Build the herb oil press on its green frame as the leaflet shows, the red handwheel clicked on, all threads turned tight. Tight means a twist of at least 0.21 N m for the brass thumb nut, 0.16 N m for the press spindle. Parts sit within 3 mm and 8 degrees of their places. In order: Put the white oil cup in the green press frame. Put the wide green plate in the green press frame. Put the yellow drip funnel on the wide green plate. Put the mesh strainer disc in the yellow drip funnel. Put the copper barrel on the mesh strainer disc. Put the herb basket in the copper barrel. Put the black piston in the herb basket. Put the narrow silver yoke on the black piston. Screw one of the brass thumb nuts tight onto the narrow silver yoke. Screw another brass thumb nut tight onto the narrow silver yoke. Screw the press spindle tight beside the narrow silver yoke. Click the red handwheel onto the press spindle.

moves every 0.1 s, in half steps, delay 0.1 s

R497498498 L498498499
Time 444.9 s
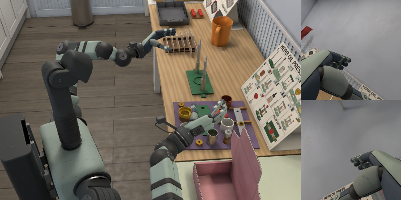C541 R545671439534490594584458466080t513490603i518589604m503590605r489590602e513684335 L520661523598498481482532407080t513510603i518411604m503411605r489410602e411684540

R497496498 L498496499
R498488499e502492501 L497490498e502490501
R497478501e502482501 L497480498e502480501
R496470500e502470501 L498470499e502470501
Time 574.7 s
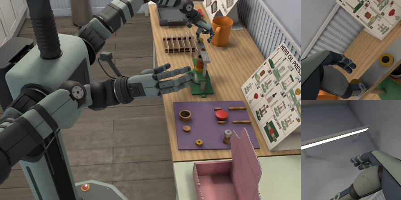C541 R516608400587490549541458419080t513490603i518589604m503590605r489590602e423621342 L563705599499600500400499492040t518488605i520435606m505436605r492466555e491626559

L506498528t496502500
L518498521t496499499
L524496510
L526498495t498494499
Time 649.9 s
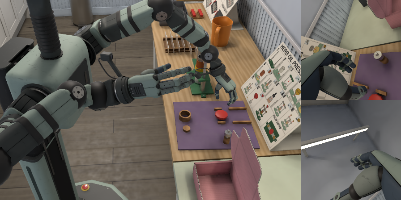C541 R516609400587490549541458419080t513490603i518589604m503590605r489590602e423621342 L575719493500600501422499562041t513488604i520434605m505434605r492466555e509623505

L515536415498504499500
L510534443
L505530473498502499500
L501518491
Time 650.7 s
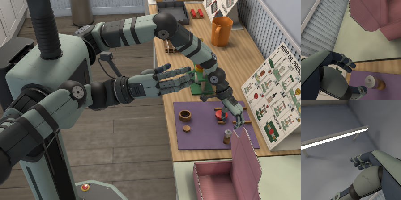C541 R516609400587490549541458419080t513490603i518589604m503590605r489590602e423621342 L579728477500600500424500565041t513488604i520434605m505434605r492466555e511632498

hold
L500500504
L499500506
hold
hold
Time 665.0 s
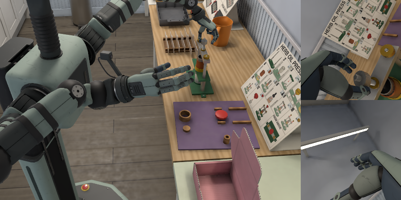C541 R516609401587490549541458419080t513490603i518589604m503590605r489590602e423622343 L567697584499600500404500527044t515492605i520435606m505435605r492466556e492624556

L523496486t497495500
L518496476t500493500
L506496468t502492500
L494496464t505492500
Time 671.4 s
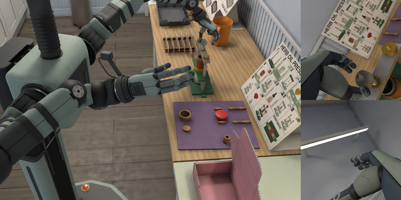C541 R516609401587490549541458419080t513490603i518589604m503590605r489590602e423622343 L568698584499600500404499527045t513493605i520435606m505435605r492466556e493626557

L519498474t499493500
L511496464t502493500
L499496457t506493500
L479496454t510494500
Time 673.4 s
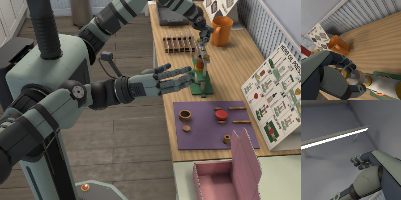C541 R516609400587490549541458419080t513490603i518589604m503590605r489590602e423621343 L562698582499600500462500407034t513484604i519437606m505437605r492466556e502613523

L498500499500392500500
L497502501500394500500
L497502501500400500500e542616508
L497500498500436500500
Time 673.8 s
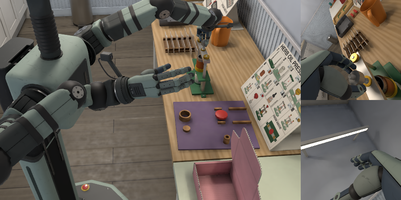C541 R516609400587490549541458419080t513490603i518589604m503590605r489590602e423621342 L563698582500600500540500408034t513484604i519437606m505437605r492466556e512634522

hold
hold
hold
L497498498
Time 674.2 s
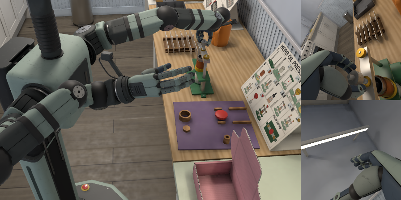C541 R516609400587490549541458419080t513490603i518589604m503590605r489590602e423621342 L562698582500600501557501418034t513484604i519437606m505437605r492466556e513637523

hold
L498502499
hold
L497498498
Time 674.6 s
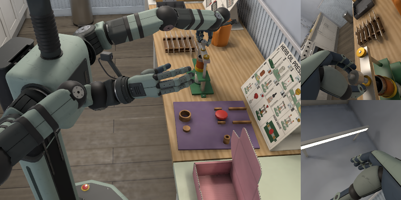C541 R516609400587490549541458419080t513490603i518589604m503590605r489590602e423621342 L562698582500600500556501417034t513484604i519437606m505437605r492466556e513637523

hold
L497498498
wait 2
L496496500
Lt500498500i500504500m500503500
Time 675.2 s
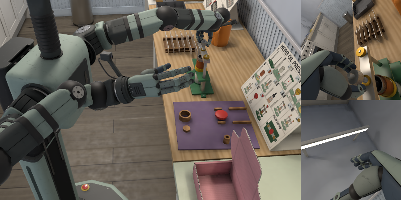C541 R516609400587490549541458419080t513490603i518589604m503590605r489590602e423621342 L562698581500600500556501417034t513484604i519437606m505437605r492466556e513637523

Lt500494500i500505500m500505500
Lt500491500i500506500m500505500
L496498500t500496500i500506500m500505500
Lt500499500i500505500m500505500
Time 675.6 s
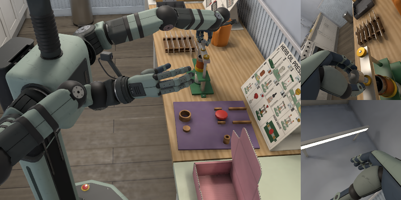C541 R516609400587490549541458419080t513490603i518589604m503590605r489590602e423621342 L562698581500600500556501417024t513479604i519442606m505442605r492466556e513637523

Lt500494499i500504499m500503499
Lt502475492i499512496m500510496r500500498
Lt505460480i498519492m499517491
L497498498500512500500t506457474i497522490m499520489r500500497
L496498500500536500500t505458475i496523490m499521489
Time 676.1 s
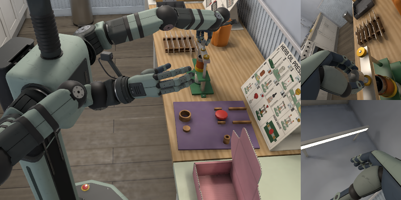C541 R516609400587490549541458419080t513490603i518589604m503590605r489590602e423621342 L563698581500600500553501415018t514476604i521446605m503445605r492466554e512635522

L494498499500556500500t504461478i496522491m501520490r500500498
L493496500500564500500t503463480i495520492m502520491r500500498
L496498502500564500500t504466483i491514494m497518492r500500498
L497498501500564500500t504473488i491510496m496515494r500500498
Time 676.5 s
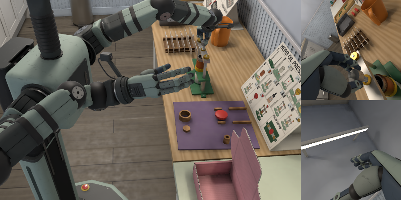C541 R516609400587490549541458419080t513490603i518589604m503590605r489590602e423621342 L562698581499600500512500401017t512476604i524448605m508443605r492466551e508622519

L494498501500564500500t505480493i494507497m497511496r500500498
L493498503500564500500t504486496i497507498m499508497r500500498
L493498503500564500500t502487496i498507498r500499498
L496498502500564500500t499484495i498509497m500509497e481476516
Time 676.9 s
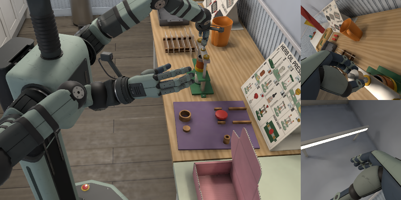C541 R516609400587490549541458419080t513490603i518589604m503590605r489590602e423621342 L562698581499600500465500406020t517477604i521445605m505444605r492466549e502613521

L496500502500564500500t499478492i497513496m500511496
L496498502500564500500t500470487i497516494m500515494r500499499
L496498502500566500500t500467484i497518493m500516492
L496498502500564500500t500467484m500517492
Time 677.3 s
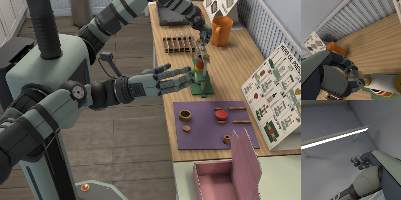C541 R516609400587490549541458419080t513490603i518589604m503590605r489590602e423622342 L562698581499600501425500433018t517476604i520446605m504444605r492465547e498609528

L498498503500564500500r500499499
L498498503500566500500t499469485
L498498503500566500500t498471487i497516495m501515494
L498498503500564500500t498473489i497514495m501514494
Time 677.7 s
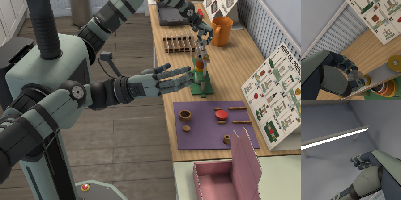C541 R516609400587490549541458419080t513490603i518589604m503590605r489590602e423622342 L562698581499600501403499475018t516476604i521446605m504444605r492464546e495610539

L500498504500564500500t498475490i497513496m501513495
L500498504500566500500t498478491i497511496m500511495
L501500503500566500500t497480493i498510497m500510496
L501500503500566500500t497482494i498509497m500509497
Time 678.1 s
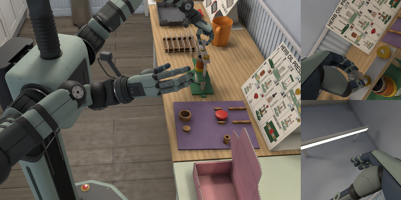C541 R516609400587490549541458419080t513490603i518589604m503590605r489590602e423622342 L562698581499600500403499522019t515477604i520446605m505445605r492464546e493619551

L501498503500562500500t498489498i499505499m500505499
L501500503500554500500t500498500i500499500m500500501
L501500503501548498500t501499500m500499500
L497498505501532498500t500498499i500498500m500498500
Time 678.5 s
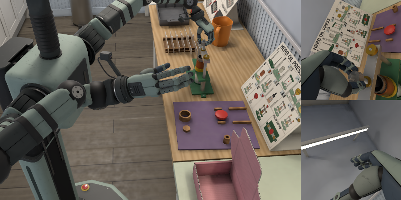C541 R516608400587490549541458419080t513490603i518589604m503590605r489590602e423622342 L562698581499600500420499560023t517480605i520446605m505445606r492464546e491635563

L497498505500508500500t499498499i500498500m500498500
L498498499500482500500t499499499i500499500m500498500e501464487
L496498495500458500500t499503500i500496500m500495500
L495496497500442500500t498506500i500493500m500493500r500501504
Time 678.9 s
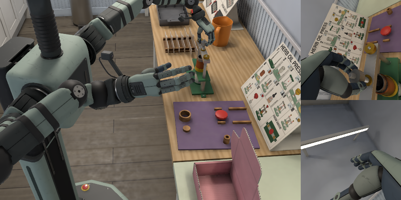C541 R516609401587490549541458419080t513490603i518589604m503590605r489590602e423622342 L563699582499600500414500551027t515482604i520443605m505442605r492464546e491629560

L496496500502432501500t497505500i500494500m500495500r500503505
L496498500502416501500t498503500r500502506
L496498500500400500500t498500500r500501505
L494498501500394500500r500500504
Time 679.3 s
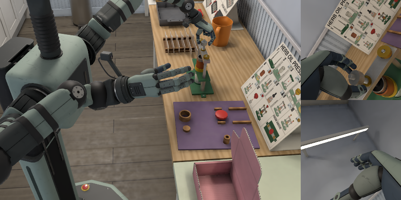C541 R516609400587490549541458419080t513490603i518589604m503590605r489590602e423621342 L562698582499600500400499492036t513486605i520437605m505437605r492466553e493613544

L496498500502392501500
L497498498502392501500t500499500
L498500496502392501500
L498500496502392501500
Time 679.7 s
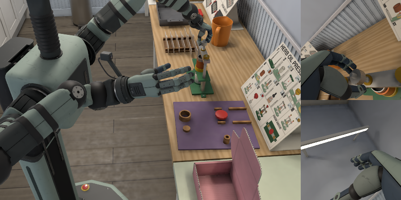C541 R516609400587490549541458419080t513490603i518589604m503590605r489590602e423621342 L562698582499600500437500422035t513485605i520437605m505437605r492466555e499609526

L499500497500390500500
L499502497500390500500
L499502497500390500500
L499502497500392500500
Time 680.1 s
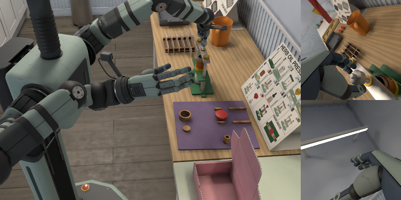C541 R516609400587490549541458419080t513490603i518589604m503590605r489590602e423621342 L562697582500600501513501401035t513485605i520437605m505437605r492466555e508622520

L498502496498402499500e536608518
L497502498500442500500
L494498499499480502500
L494496499
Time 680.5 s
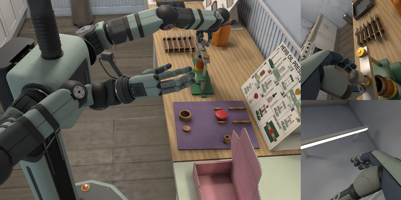C541 R517609400587490549541458419080t513490603i518589604m503590605r489590602e423621342 L562698582499600501557501418035t513485605i520437605m505437605r492466555e512636522

L494496499500500500500t500498500i500502500m500502500
Lt500495500i500505500m500505500
L498500499t500495500i500505500
Lt500495500i500505500m500505500
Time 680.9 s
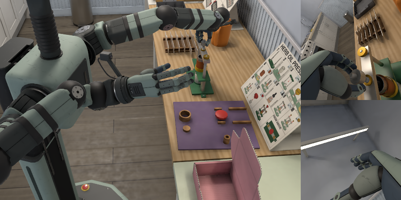C541 R516609400587490549541458419080t513490603i518589604m503590605r489590602e423621342 L562698581499600501557501418028t513481605i520441605m505441605r492466555e513636522

Lt500496500i500506500m500505500
Lt500495500m500505500
Lt501491498i499504499m500504499
Lt503473490i498512496m500511495r500500498
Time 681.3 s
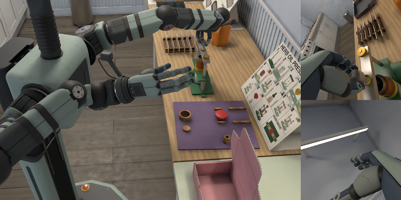C541 R516609400587490549541458419080t513490603i518589604m503590605r489590602e423621342 L562698581499600501557501418022t513479605i520444606m505444606r492466555e513636522

L498498499500504500500t505460479i497520492m499518490
L497498501500526500500t505463481i497519492m499517491r500500497
L497498501500552500500i497521492m500518491
L494498501500562500500t505466483i497520492m502517492r500500498
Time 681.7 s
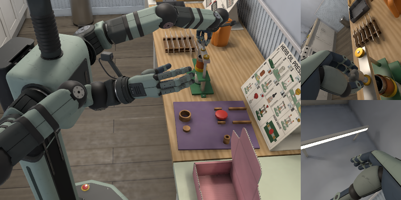C541 R516609400587490549541458419080t513490603i518589604m503590605r489590602e423621342 L562698581499600501540501408018t513476604i520444605m503446605r492466552e511630520

L494498501500564500500t503468485i497519493m502516493r500500498
L499498502500564500500t501471487i497516494m500514494r500500498e476450485
L501498503498564499500t499475490i497514495m500511495r500500498
L502498501499564497500t497478492i498513496m500509496r500500498
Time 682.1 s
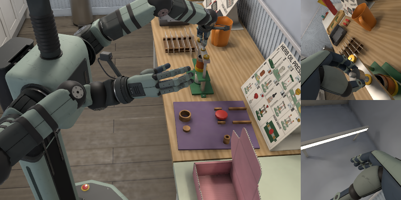C541 R516609400587490549541458419080t513490603i518589604m503590605r489590602e423621342 L561698581499600500493500400019t517477604i521444605m505446605r492466550e506618518

L500498500501562498500t495480493i498511497m500507497r500499498
L502498501501548498500t493481494
L502498501500530500500t491482494i498512497r500499499
L500498500500524500500t491480493i498513496m501507497r500499499
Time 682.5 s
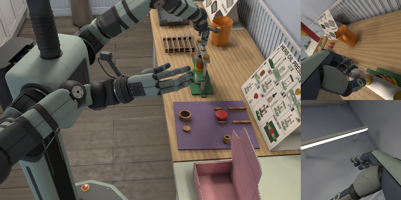C541 R516609400587490549541458419080t513490603i518589604m503590605r489590602e423622342 L562698582499600501459500409019t519477604i520444606m504447605r492465548e503613519

L498498499500500500500t491478492m501508497
Lt490478492
hold
hold
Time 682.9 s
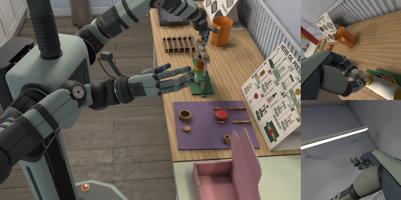C541 R516609400587490549541458419080t513490603i518589604m503590605r489590602e423621342 L562698582499600501460501408019t518477604i520444606m504446605r492464547e503613519

hold
Lt495481494i499512497m501508497
Lt495491498i500505499m501504499
Lt499500500i499500500m500499500
Lt500501500i499499500
Lm500499500
Lt500501500i500499500m500499500
Lt499501500i500498500m500498500
Lt498505500i500494500m500494500r500500501
Lt497508499i500493499m501489499r500501504
Lt496507500m501491500
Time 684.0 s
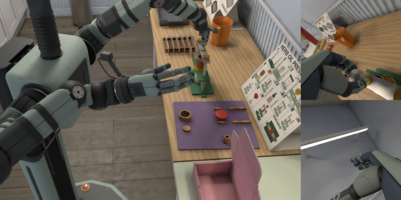C541 R516609400587490549541458419080t513490603i518589604m503590605r489590602e423621342 L562698582499600501459500409029t517481605i520439606m504441605r492464548e502613519

Lt497504500m501496500r500501505
Lr500501504
Lt499500500r500501504
Lt499500500
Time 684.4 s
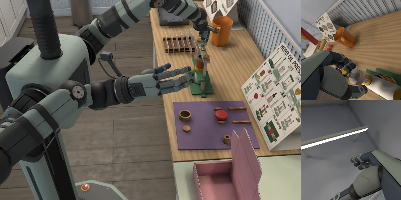C541 R516609400587490549541458419080t513490603i518589604m503590605r489590602e423621342 L562698582499600501459500409040t514487605i520435605m505435605r492466554e502613519

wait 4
L497498501
L496498502
hold
hold
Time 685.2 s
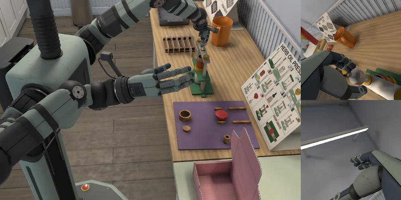C541 R516609400587490549541458419080t513490603i518589604m503590605r489590602e423621342 L562698582499600501459500409040t513487605i520434605m505435605r492466555e502613520

L498480499
L500464493t500502500i500498500m500498500
L512470472500510500500t500505500i500495500m500495500
L522490450500520500500t500502500i500499500m500498500
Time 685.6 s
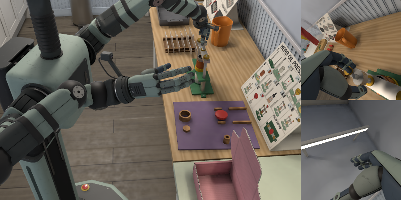C541 R516609400587490549541458419080t513490603i518589604m503590605r489590602e423621342 L562693581499600501459500409041t513488605i520434605m505434605r492466555e501610518

L529512431500530500500t500504500i500497500m500496500
L528530421500534500500t500501500i500499500m500499500
L525540419500536500500t500505500i500495500m500495500
L520546418498538499500t500501500i500499500m500499500
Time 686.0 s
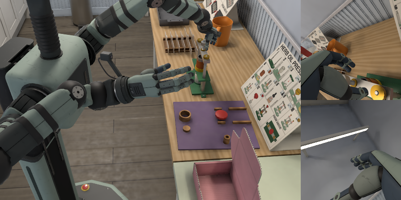C541 R516609400587490549541458419080t513490603i518589604m503590605r489590602e423621342 L569697566499600501439500420048t513491605i520430605m505430605r492466555e502611512

L518550419498538499500t500504500i500496500m500496500
L516550418500536500500t500506500i500494500m500494500
L514552417500536500500t500508500i500492500m500492500
L514554417498538499500
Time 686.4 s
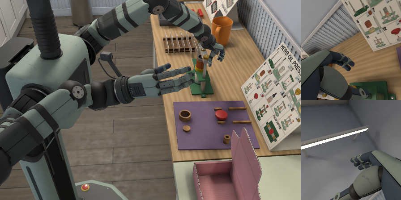C541 R516609400587490549541458419080t513490603i518589604m503590605r489590602e423621342 L573709548499600501420500440059t513496605i520425605m505425605r492466555e504615506

L512554420498536499500
L511556422500536500500
L511556422500538500500e518544471
L511556422498536499500
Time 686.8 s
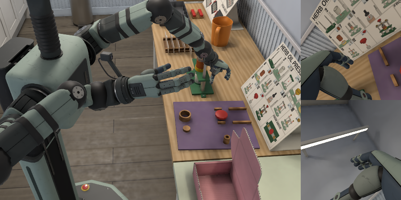C541 R516609400587490549541458419080t513490603i518589604m503590605r489590602e423621342 L576721530499600501406499465068t513501605i520421605m505420605r492466555e508623501

L511556426498534499500
L509554437500532500500
L503546457500522500500
L499536478499510497500
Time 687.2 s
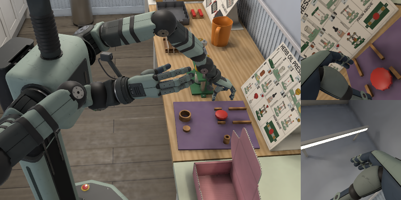C541 R516609400587490549541458419080t513490603i518589604m503590605r489590602e423621342 L578733515499600501401499489068t513501605i520421605m505420605r492466555e511632497

L498520492
hold
L499498502
hold
hold
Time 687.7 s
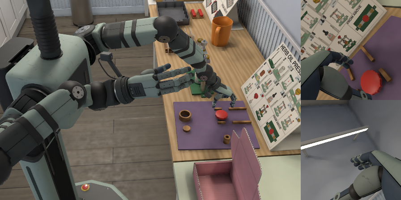C541 R516609400587490549541458419080t513490603i518589604m503590605r489590602e423621342 L579737513500600500400500491068t513501605i520421605m505420605r492466555e512634497

hold
hold
L498498503
hold
L499498502
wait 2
L499518502500502500500
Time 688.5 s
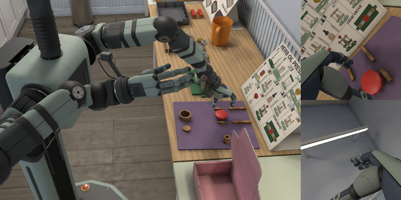C541 R516609400587490549541458419080t513490603i518589604m503590605r489590602e423621342 L579737514500600500400500491068t513501605i520421605m505420605r492466555e512634497

L499536502
L499546502
L499546502
L499542502
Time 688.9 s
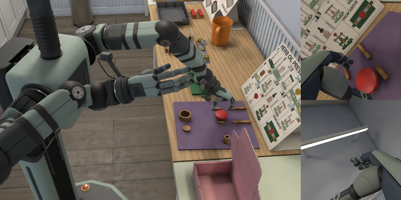C541 R516609400587490549541458419080t513490603i518589604m503590605r489590602e423621342 L579745514500600501400500492068t513501605i520421605m505420605r492466555e514642498

L497532501
L497518501
hold
hold
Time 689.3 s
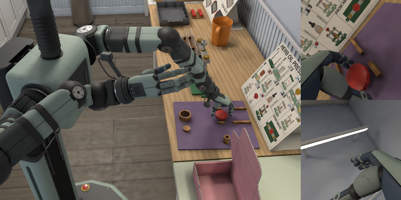C541 R516609400587490549541458419080t513490603i518589604m503590605r489590602e423621342 L579751514500600500400500492068t513501605i520421605m505420605r492466555e514646499

Lt500499500i500503500m500502500
Lt500496500i500506500m500505500
Li500506500
Lt500496500i500506500m500505500
Lt500496500i500506500m500505500
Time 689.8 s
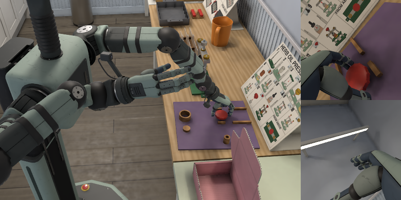C541 R516609400587490549541458419080t513490603i518589604m503590605r489590602e423621342 L579751514500600500400500492060t513498605i520426605m505425605r492466555e514646499

Lt500496500i500506500m500505500
Lt500496500i500506500m500505500
Lt500496500i500505500m500505500
Lt500501500i500499500m500505500
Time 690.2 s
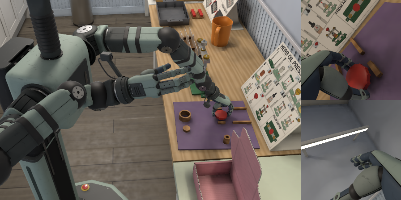C541 R516609400587490549541458419080t513490603i518589604m503590605r489590602e423621342 L579751514500600500400500492051t513495605i520432605m505431605r492466555e514646499

Li500499500m500505500
Lt500495500i500503500m500502500
Lt501480498i499510499m500506498r500500498
Lt502468495i499515498m500511497
